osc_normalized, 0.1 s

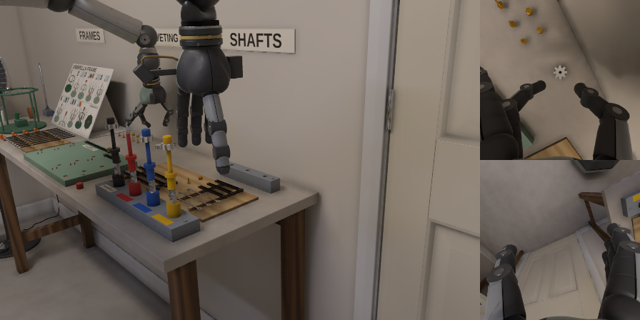R 483 -372 275, 0 0 -100, 0 100 0, 126, tips 0 -75 145, 23 74 147, 0 74 147, -23 74 147. L 543 584 98, 6 25 -97, 98 -21 0, 41, tips 0 30 145, 23 -100 131, 0 -29 147, -23 -102 129. Base. Camera 325 -989 465, 30 90 -32, 94 -33 -4

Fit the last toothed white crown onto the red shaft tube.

[0.000, 0.000, 0.000, 0.000, 0.000, 0.000, -1.00, 0.000, 0.000, 0.000, 0.000, 0.000, 0.000, 0.000, 0.000, 0.000, 0.000, 0.000, 0.000, 0.010, 0.022, -0.077, -0.002, 0.002, -0.009, 0.34, 0.000, 0.000, 0.000, 0.000, 0.000, 0.000, 0.000, 0.000, 0.000, 0.000, 0.000, 0.000, 0.000, 0.000, 0.000]
